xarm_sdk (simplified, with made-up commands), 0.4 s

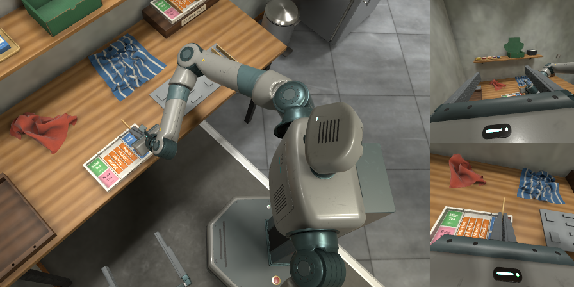R 610 -349 113, 53 -57 -63, -73 -68 1, 3. L 526 197 589, 51 -86 -7, -85 -52 11, 128. Base. Camera 409 314 1496, -9 -40 -91, -100 4 8
right.set_servo_cartesian([609.7, -349.1, 113.1, 179.5, -50.7, -46.4])
right.set_gripper_position(18)
left.set_servo_cartesian([525.7, 196.8, 588.7, 121.9, -82.2, -0.6])
left.set_gripper_position(850)
base.move(0.0, 0.0, 0.0)

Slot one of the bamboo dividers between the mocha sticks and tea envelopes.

right.set_servo_cartesian([688.7, -262.4, 91.5, 180.3, -46.4, -46.8])
right.set_gripper_position(0)
left.set_servo_cartesian([525.7, 197.2, 588.7, 121.8, -82.3, -0.7])
